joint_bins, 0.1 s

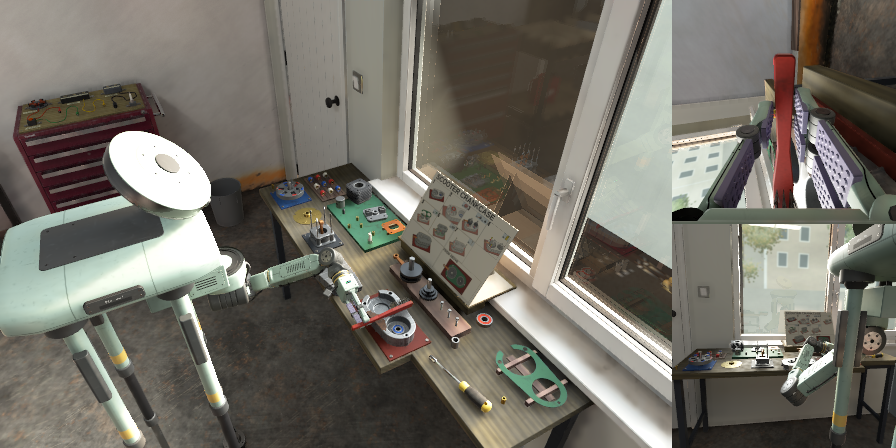R joints -81 46 86 123 69 71 144, 600 -136 69, 1 -95 -31, 0 31 -95, 20. Torso joints 591. Base. Camera 127 -1026 1209, 32 73 -60, 90 -44 -4

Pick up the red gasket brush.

127 127 129 128 129 128 129 0 128 128 128 128
